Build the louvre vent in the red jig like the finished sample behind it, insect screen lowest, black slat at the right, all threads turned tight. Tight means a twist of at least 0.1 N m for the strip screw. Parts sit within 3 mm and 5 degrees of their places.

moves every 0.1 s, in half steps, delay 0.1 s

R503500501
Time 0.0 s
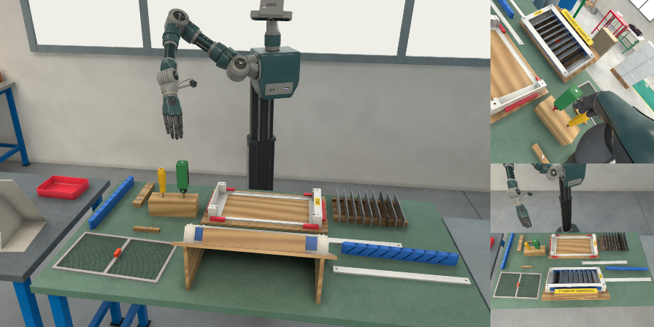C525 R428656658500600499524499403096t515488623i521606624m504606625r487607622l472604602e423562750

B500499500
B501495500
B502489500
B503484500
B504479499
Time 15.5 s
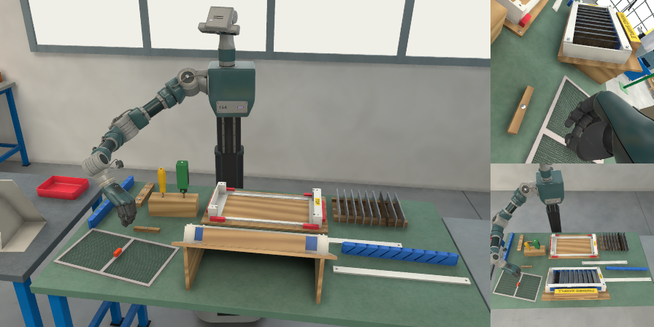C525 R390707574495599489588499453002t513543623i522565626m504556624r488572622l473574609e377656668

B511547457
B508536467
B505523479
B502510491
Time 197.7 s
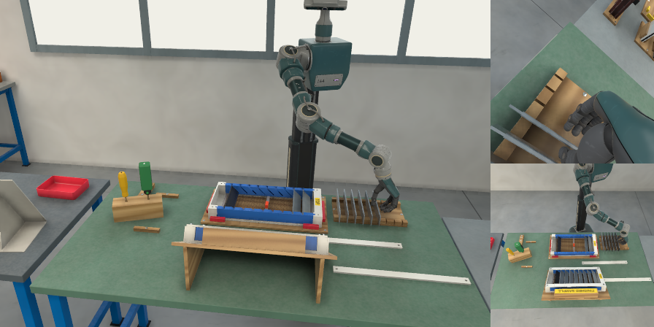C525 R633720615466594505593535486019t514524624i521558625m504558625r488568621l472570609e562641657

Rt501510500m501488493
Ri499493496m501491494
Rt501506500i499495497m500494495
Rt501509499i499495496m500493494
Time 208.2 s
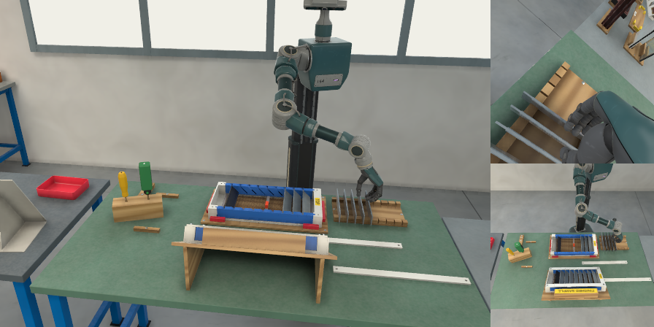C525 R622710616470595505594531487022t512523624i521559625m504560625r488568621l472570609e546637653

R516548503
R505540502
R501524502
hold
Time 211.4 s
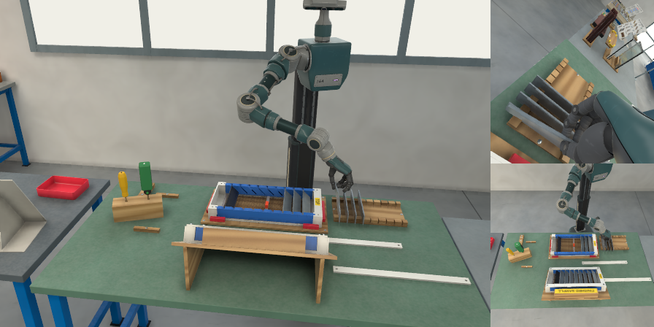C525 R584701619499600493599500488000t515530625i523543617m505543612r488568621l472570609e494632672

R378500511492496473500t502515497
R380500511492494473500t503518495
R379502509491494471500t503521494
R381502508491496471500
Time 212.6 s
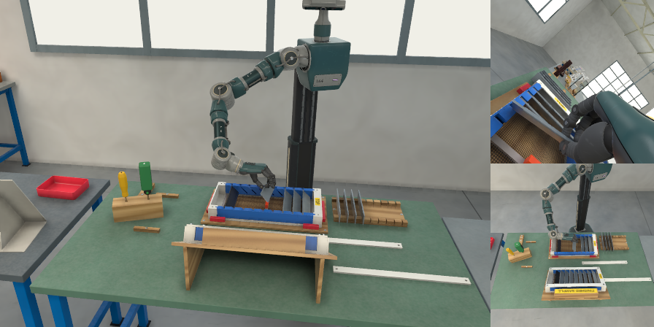C525 R518703623551583478585447501000t516529626i523543617m505543609r488568621l472570609e476632698

R503500503t501516495m500498497
Rt501520494m500498497
R503500503500500500500t502524493
R503500503502500499500
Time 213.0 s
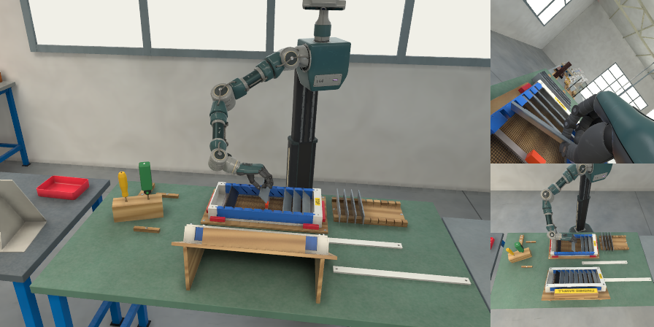C525 R518703623551583479585448501000t515530625i522542617m505543608r488568621l472570609e476632698

R508504499508502499500
R514508497516504498500t499505499
R518510496518506497500t499508499m500496496
R516508496516504498500t500511498
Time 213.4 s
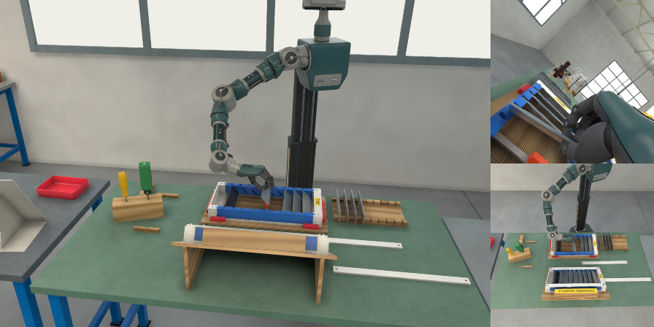C525 R519705622552584484584446495000t515530625i522542617m505543608r488568621l472570609e478635696

R513506500510502498500t501516496m500497496
R509506501t502520494
R508506504t503524493
R508506505
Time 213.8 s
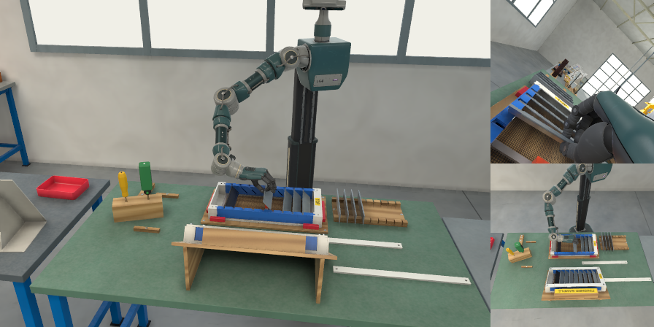C525 R522707622553584489584446490000t514530625i522542617m505544608r488568621l472570609e480636694

R510506505
R510506505500498500500
R510504503503498501500
R508504504504496500500
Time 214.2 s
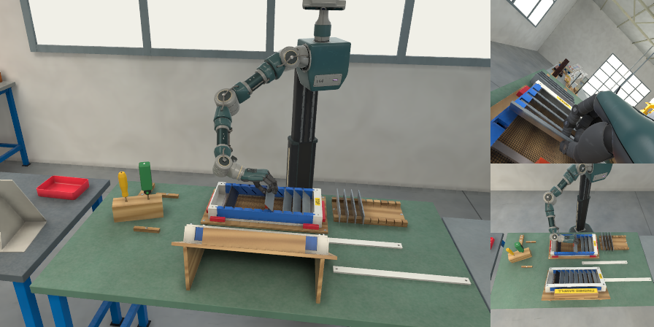C525 R523708622553584489584446491000t515531625i523544618m505545608r488568621l472570609e481637694

R507506502504494500500
R509508501504494499500
R513510500504496499500t499505498
R515510499t499507497m500496496
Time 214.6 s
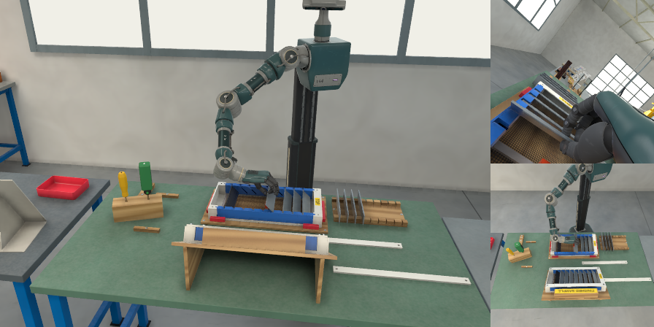C525 R524710622554584494584446491000t515531625i523544618m505544608r488568621l472570609e484640691

R511506500t500510496m500496495
Rt501515495
Rt502519494m500499498
Rt502522494m500500499
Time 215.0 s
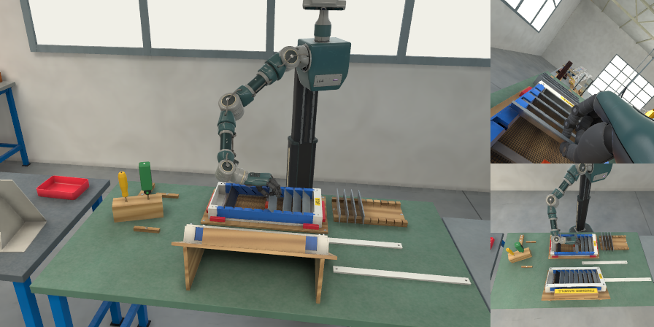C525 R526711621554584495583445491000t515530625i523543617m505541603r488568621l472570609e485641690

R503500503
R511508500
R520514501
R523518500
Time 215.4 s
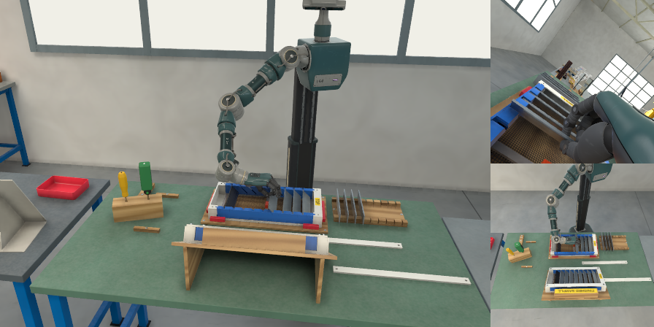C525 R527712621554584495583445491000t516532625i524545618m505541603r488568621l472570609e486642690

R522516500
R519514499498498501500
R515508501t498503499
Rt498505499
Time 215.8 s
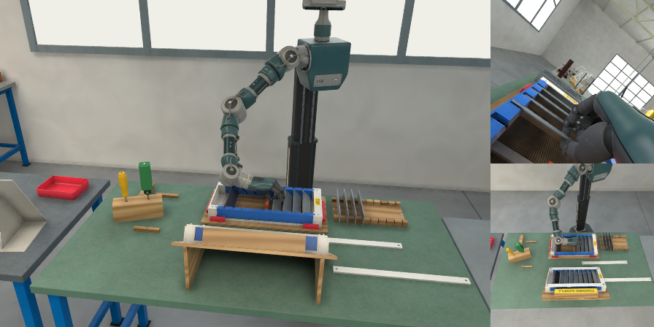C525 R531716621554584495584446492000t516532625i524544618m505541603r488568621l472570609e489644688

R505500502t499508498
Rt500512497
Rt501516496
Rt499501498i503506504m500500504
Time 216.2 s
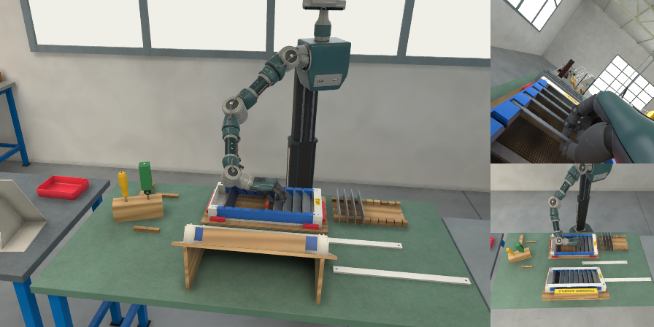C525 R531716621554584495584446492000t515530625i523543617m505541603r488568621l472570609e489644688

Rt497486498i504512506m500508508
Ri504512505m500509508
Rt498483499i503513505m499509508
Rt499494500i500507503m499510508
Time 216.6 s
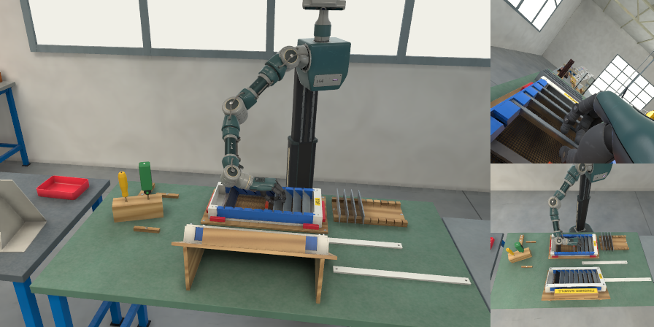C525 R531716620554584495584446492016t512518624i527555623m505544605r488568621l472570609e489644688

Rt500501501i499503502m498510508
Rt501508501i497500500m500505505
Rt501506500i497501500m500501503r499499500
Rt500503500i497501500m501500503
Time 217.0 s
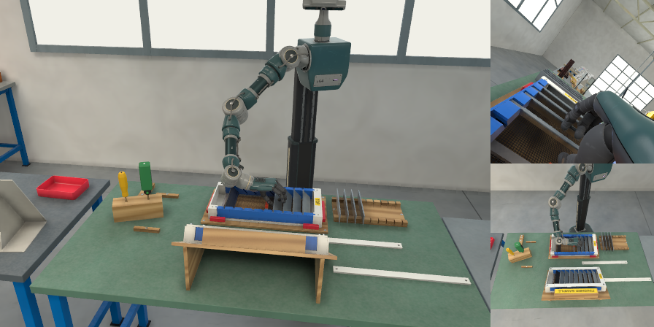C525 R531717620554584495584446492023t512519624i525558625m504554615r488568621l472570609e489644688

Ri498502500m500500503
Ri501502500m500501503r500499500
Ri504503501m500502503r501499500
Rm500502503r502499501
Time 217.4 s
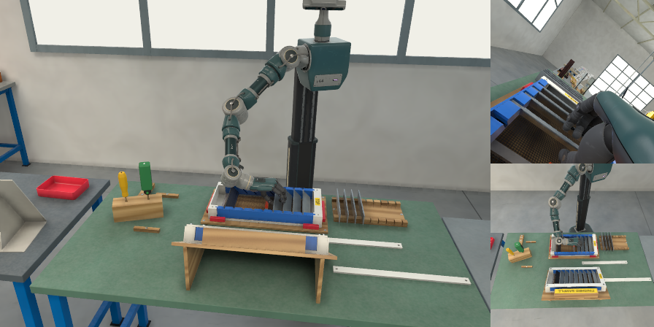C525 R531717620554584495584446492022t512520624i524559625m504555619r487568622l472570609e489644688

R501496504i504503501m500502503
R492486507i504502501m500502503r501499500
R481474507i502502501m500503503r500499499
R475460507i498500501m500503503r499500499
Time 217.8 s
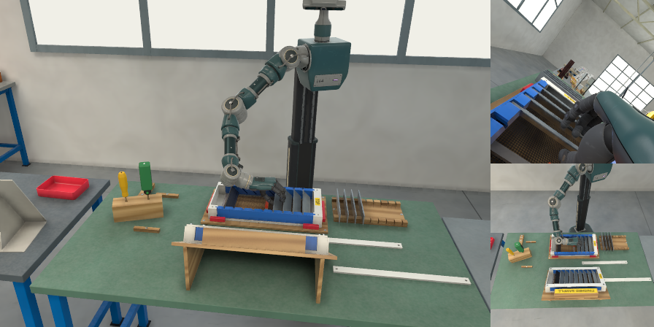C525 R529714621554584495584446492025t512520624i529561626m504558624r489567622l472570609e487643689

R477450507t500502500i496498500
R483454506i496498499r499501500
R491466505t500502500i497499499
R500482504i497500499
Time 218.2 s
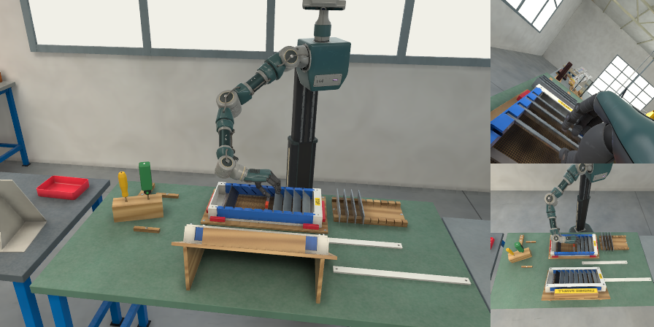C525 R525706622554584495584446492023t512521624i524559626m504560626r488568621l472570609e482637692

Rt500501500i497500500
hold
hold
B499497500
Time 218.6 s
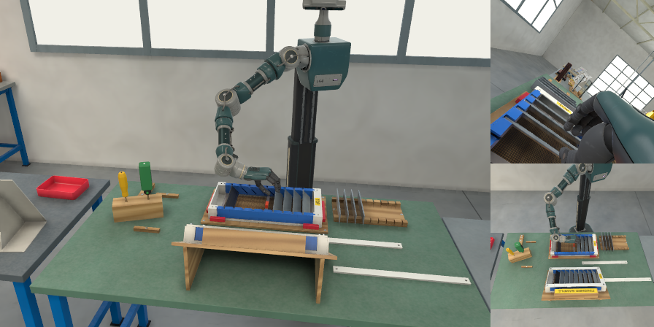C525 R525705622554584495584446492022t512522624i521559626m504560626r488568621l472570609e481637692

B496489501
B492478501
B489470502
B489469501
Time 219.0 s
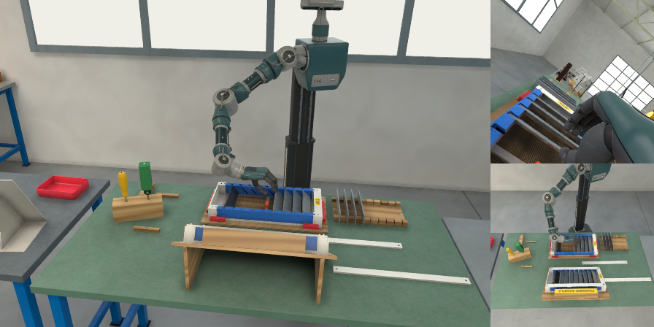C525 R518705622554584495584446493022t512522624i521559626m504560626r488568621l472570609e474637692

B491475501
B495486501
R511496502501500502500
hold
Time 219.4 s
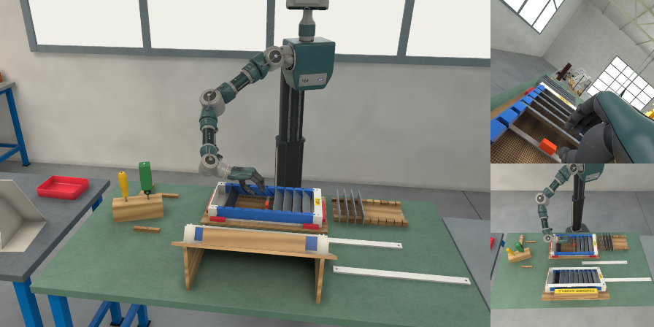C525 R510705623554584496584446493022t512522624i521559626m504560626r488568621l472570609e466636693

R505496502
hold
hold
hold
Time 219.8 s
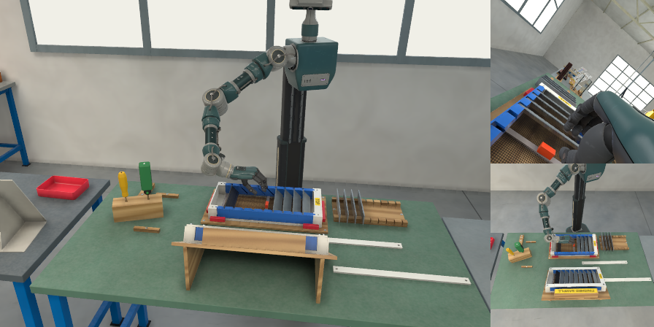C525 R512705623554584496584446493022t512522624i521559626m504560626r488568621l472570609e467636693

hold
hold
hold
hold
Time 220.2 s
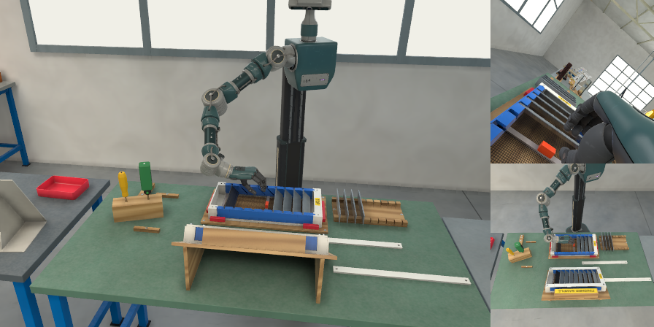C525 R512705623554584496584446492022t512522624i521559626m504560626r487568621l472570609e467636693

R529496502500500506500
R560494501501500515500
R592490500502502523500
R607490496502502527500
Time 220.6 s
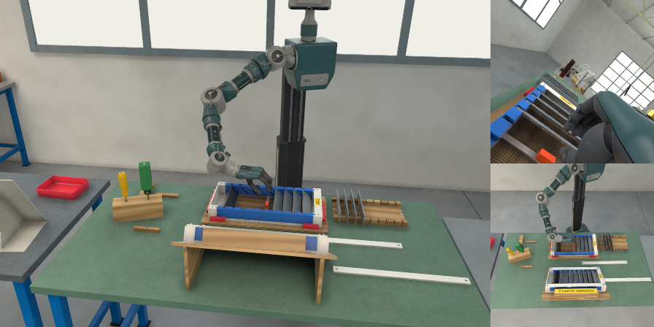C525 R521704622546589497588454492022t512522624i521559626m504560626r487568621l472570609e465634693

R616488497502502527500
R618488496502502527500
R616488497502502529500
R618490494502502529500
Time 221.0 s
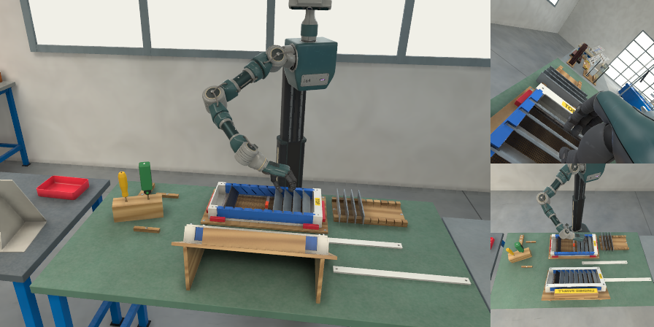C525 R545703621527596498596473490022t512522624i521559626m504560626r487568621l472570609e469632685

R616490495502504529500
R618490496502504527500
R616490497502502527500
R616492497504502528500
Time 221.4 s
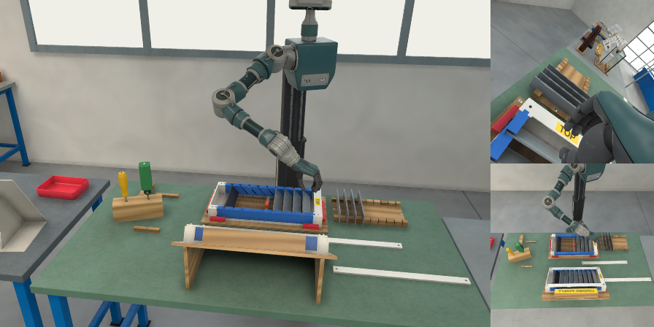C525 R568702620508600500599492488022t512522624i521559626m504560626r487568621l472570609e481631671

R616492495502502529500
R618492494502502529500
R618490496502502529500
R616492497502504529500
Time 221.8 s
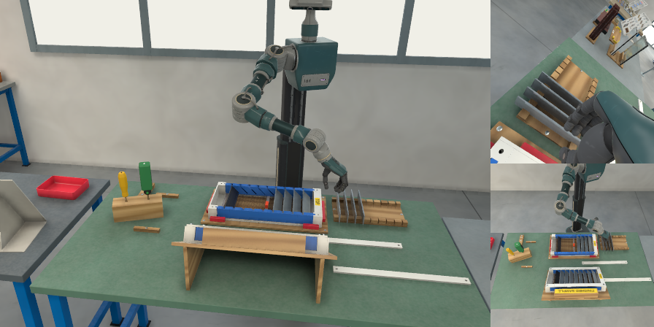C525 R591700619487599503598513487022t512522624i521559626m504560626r487568621l472570609e504631657

R614492496502502527500
R607494496502502527500
R588492497501502521500
R562494500499500515500
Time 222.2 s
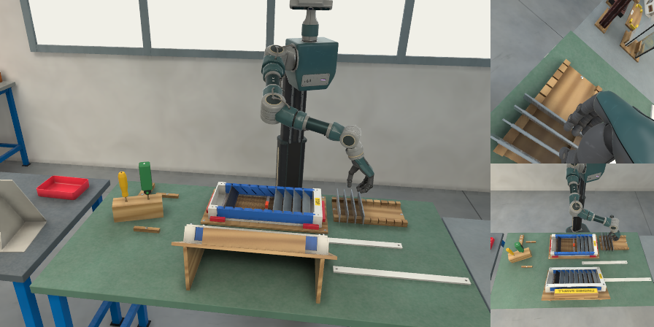C525 R612699618469595505594531486022t512522624i521559626m504560626r487568621l472570609e531629651

R530496501498500507500
R510498503499500503500
hold
hold
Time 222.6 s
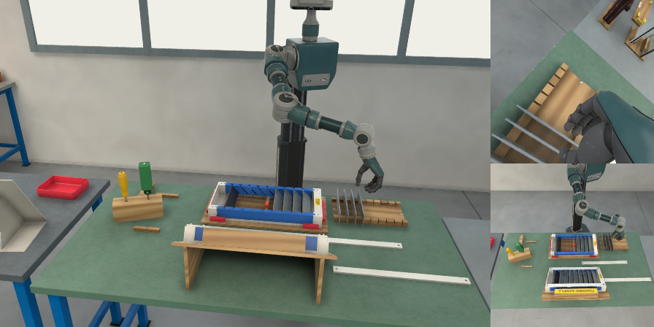C525 R615699618466594505593535486022t512522624i521559626m504560626r487568621l472570609e537628651

hold
hold
R503500503
R503502503
hold
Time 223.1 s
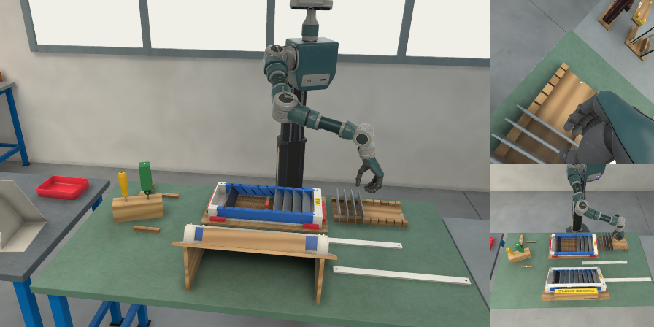C525 R616699617466594505593534486022t512522624i521559626m504560626r487568621l472570609e537628651

hold
hold
R505516502
R509536501
R513558501
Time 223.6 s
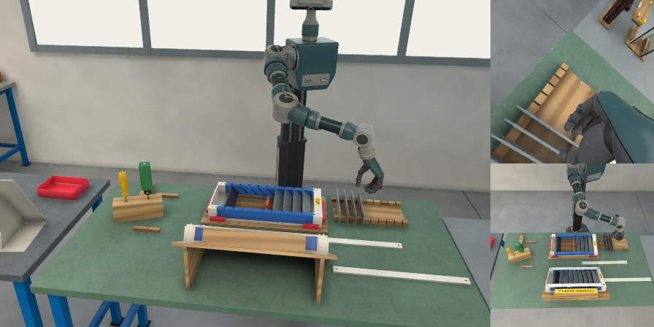C525 R616701617466594505593534486022t512522624i521559626m504560626r487568621l472570609e539630652

R513566500
R509562501
R504550500
R503538503
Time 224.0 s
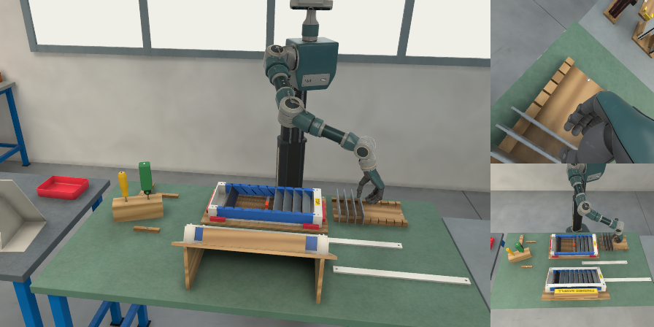C525 R618714617466594506593535486022t512522624i521559626m504560626r487568621l472570609e545636655

R501530504
R501516504
hold
hold
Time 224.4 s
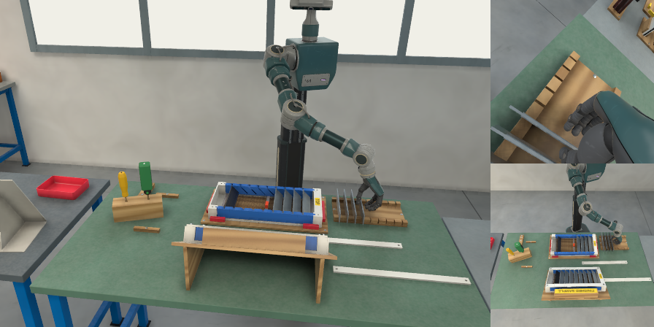C525 R618719617466594505593534486022t512522624i521559626m504560626r487568621l472570609e547638657

hold
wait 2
R501496502
hold
hold
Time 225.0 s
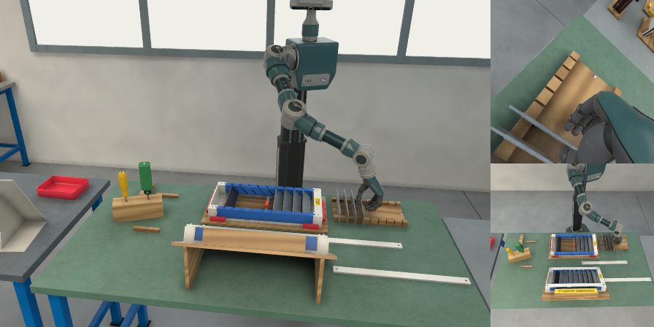C525 R618719617466594505593534486022t512522624i521559626m504560626r487568621l472570609e546637656

hold
Rt501512500i499487495m500487494
hold
Ri500489495m501488493
Rt501506499i500494496m501493494
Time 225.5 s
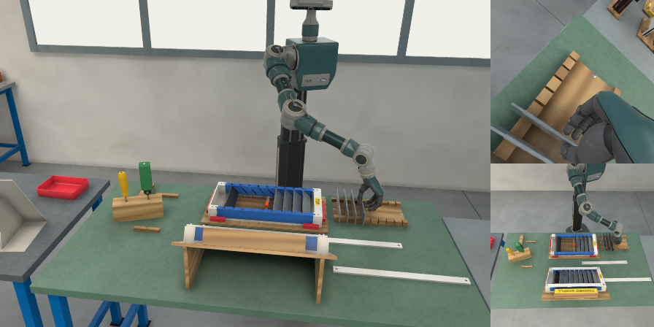C525 R618719617466594505593534486003t513530625i520548621m504548620r487568621l472570609e546637656

Rt502508499i500495497m501494495
Rt502511498i499493495m500492493
Rt503514497i499492494m500491492
Rt503516496i499491494m498490492
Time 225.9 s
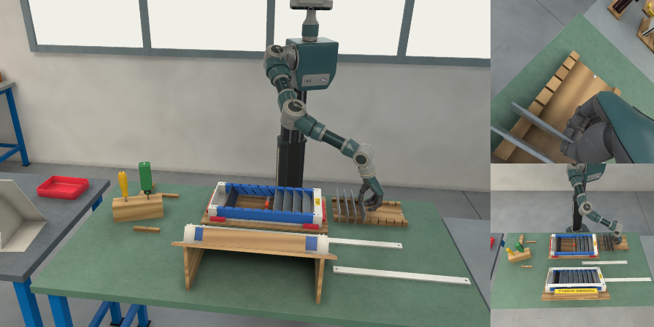C525 R618719617466594505593534486000t514531625i520544618m506545616r487568621l472570609e547638656

R499498503t503519494i499491494m500490491
Rt504522493m501490491
hold
hold
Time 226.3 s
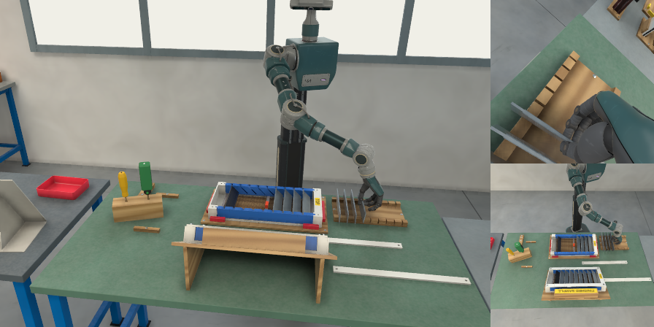C525 R618719617466594505593534486000t515531625i521543617m505544614r487568621l472570609e546638656

hold
hold
hold
R499498503
hold
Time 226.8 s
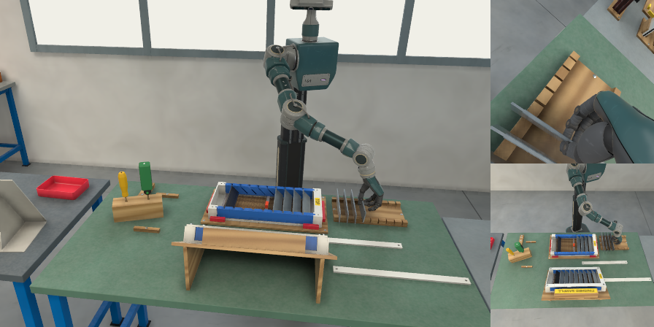C525 R618719617466594505593534486000t515531625i521543617m505544614r487568621l472570609e546638656

hold
R499476503
R495450504
R486420503499502498500
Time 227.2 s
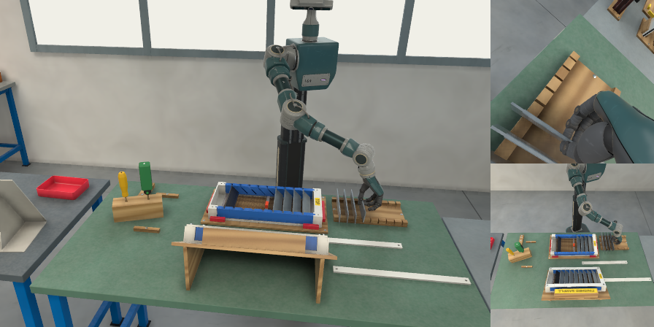C525 R618716617466594505593534486000t516531625i521543617m505543613r487568621l472570609e544636655

R472412506498500494500t499504499m500498498
R441432509496498489500t500507498m500497497e401474486
R409466513495498481500t500510496m500496495e368488502
R390486514495498474500t502515495m500496495
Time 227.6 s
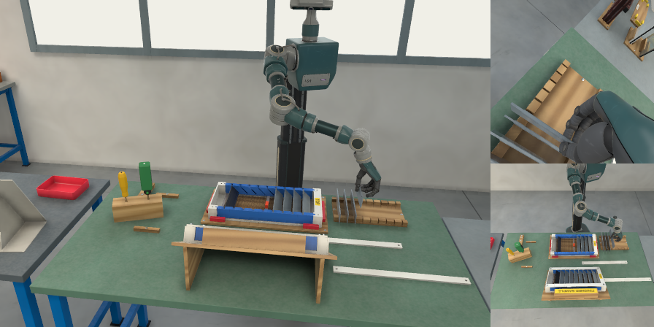C525 R610702618472596502595528486000t515529625i520541616m505542613r487568621l472570609e524630652

R385494513492496473500t503520493m500495494
R388496514493496475500t503524493m501495495
R390498514493496475500
R389496512493496475500
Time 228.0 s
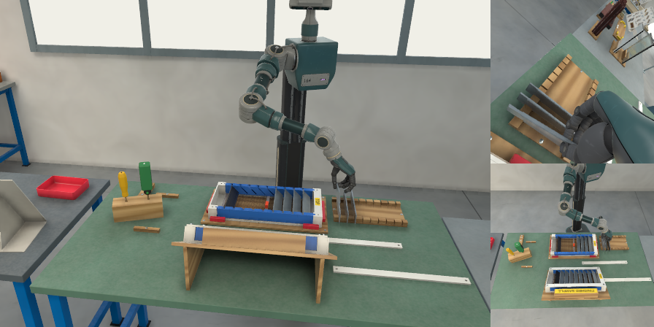C525 R587700619490599496599509487000t515530625i521542616m505542611r487568621l472570609e495631662

R387498512493496475500
R387498512493496475500
R387500512492496473500
R389500512492496473500
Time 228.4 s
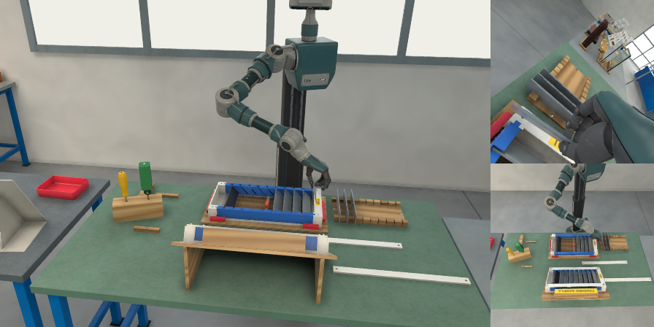C525 R564700621509599490599490490000t515530625i521542617m505543611r487568621l472570609e474628677

R389500512493496475500
R391502511493496475500
R390504509493496475500
R388506510490496474500
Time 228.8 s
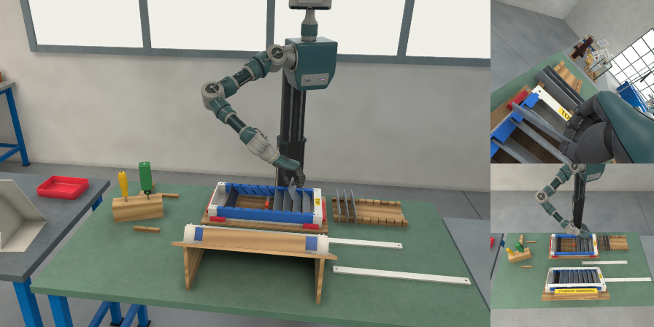C525 R541700623527595485596472493000t515530625i521542617m505542611r487568621l472570609e463627691

R388506510490494474500
R393508510491494476500
R398510508493496477500
R420510509495498481500
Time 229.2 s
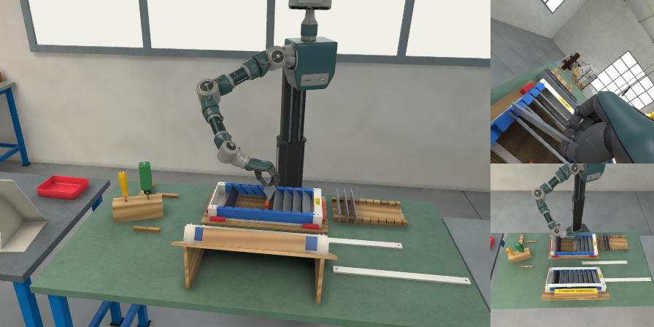C525 R518701624544588480589455499000t515530625i521542617m505542611r487568621l472570609e460628698

R445508506495498487500
R474504505
Rt499505499m500499502
Rt499508499
